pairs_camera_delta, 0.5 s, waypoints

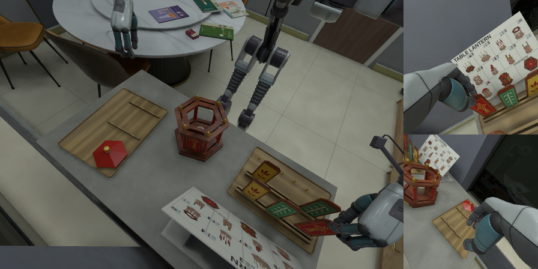R -278 -337 714, -9 52 85, -19 83 -53, 38, tips 22 29 153, 34 87 155, 9 88 155. L 355 234 463, -14 57 81, 57 -62 54, 0, tips 22 -48 153, 34 -67 154, 10 -67 155. Base. Camera 704, 9 -53 -85

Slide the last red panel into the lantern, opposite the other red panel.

R: position x=+0 y=+0 z=+0 grip=-1 thumb thumb_x=+0 thumb_y=+0 thumb_z=+0 index index_x=-1 index_y=+0 index_z=-1 middle middle_x=+0 middle_y=+0 middle_z=+0 | L: position x=+1 y=-86 z=-108 rotation rx=+0.7 ry=-1.7 rz=-2.7 thumb thumb_x=+2 thumb_y=-25 thumb_z=-10 index index_x=-3 index_y=+11 index_z=-4 middle middle_x=-2 middle_y=+14 middle_z=-7 | base forward=+0 left=+0 turn_left=+0.0
